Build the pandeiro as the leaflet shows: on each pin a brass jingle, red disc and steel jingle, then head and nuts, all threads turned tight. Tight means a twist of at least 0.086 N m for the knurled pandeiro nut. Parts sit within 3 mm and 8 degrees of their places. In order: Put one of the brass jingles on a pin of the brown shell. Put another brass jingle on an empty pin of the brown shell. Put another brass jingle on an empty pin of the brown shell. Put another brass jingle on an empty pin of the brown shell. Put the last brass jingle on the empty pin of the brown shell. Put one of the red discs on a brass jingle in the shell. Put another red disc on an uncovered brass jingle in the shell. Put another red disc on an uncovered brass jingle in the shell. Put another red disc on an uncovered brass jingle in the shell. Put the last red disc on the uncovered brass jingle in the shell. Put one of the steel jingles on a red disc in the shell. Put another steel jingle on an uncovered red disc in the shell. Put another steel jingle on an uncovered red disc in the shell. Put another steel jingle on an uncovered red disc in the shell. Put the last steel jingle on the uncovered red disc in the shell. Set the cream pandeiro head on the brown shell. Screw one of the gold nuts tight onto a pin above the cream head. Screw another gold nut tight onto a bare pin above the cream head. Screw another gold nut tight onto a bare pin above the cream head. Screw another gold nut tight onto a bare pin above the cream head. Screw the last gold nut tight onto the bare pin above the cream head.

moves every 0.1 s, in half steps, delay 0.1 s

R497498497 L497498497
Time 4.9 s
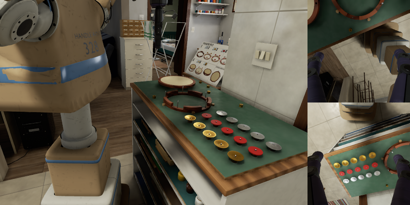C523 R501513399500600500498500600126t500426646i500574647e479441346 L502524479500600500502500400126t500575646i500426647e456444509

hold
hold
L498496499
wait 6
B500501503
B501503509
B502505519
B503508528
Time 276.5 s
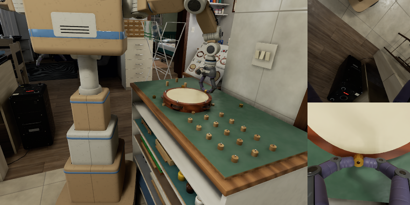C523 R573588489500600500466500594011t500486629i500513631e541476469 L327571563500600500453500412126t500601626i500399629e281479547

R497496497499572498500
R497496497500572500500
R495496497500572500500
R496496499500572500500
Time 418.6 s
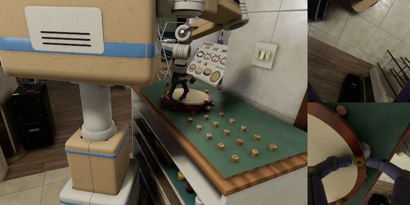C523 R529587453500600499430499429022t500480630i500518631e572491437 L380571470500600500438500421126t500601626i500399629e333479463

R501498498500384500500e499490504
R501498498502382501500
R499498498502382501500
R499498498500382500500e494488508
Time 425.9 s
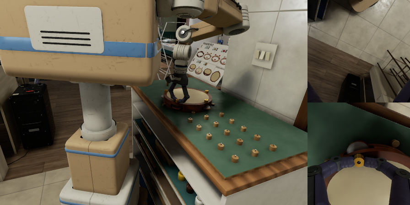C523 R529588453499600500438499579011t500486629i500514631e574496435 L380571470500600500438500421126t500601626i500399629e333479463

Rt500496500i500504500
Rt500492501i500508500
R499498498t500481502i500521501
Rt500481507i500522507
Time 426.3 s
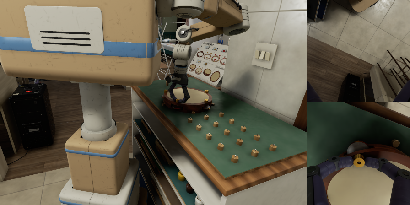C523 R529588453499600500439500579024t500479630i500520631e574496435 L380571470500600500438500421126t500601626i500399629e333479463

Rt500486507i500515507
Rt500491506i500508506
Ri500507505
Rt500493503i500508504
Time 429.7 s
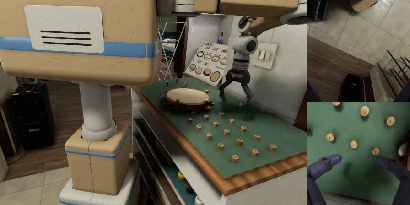C523 R583575426500600500439500579060t500462638i500538639e592485379 L380571470500600500438500421126t500601626i500399629e333479463

hold
hold
hold
hold
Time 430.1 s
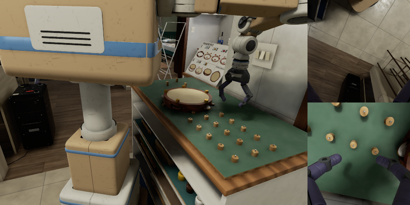C523 R583575427500600500439500579060t500462638i500538639e592485379 L380571470500600500438500421126t500601626i500399629e333479463

hold
hold
hold
hold
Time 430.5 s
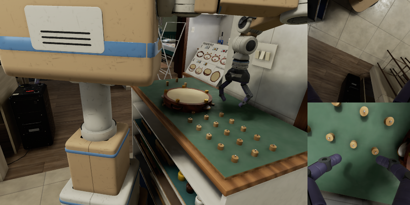C523 R583575427500600500439500579060t500462638i500538639e592485379 L380571470500600500438500421126t500601626i500399629e333479463

hold
hold
hold
hold
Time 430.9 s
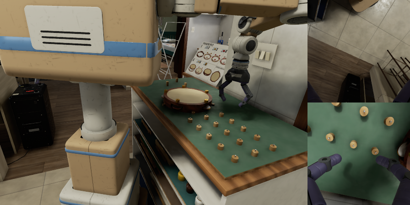C523 R583575427500600500439500579060t500462638i500538639e592485379 L380571470500600500438500421126t500601626i500399629e333479463

done
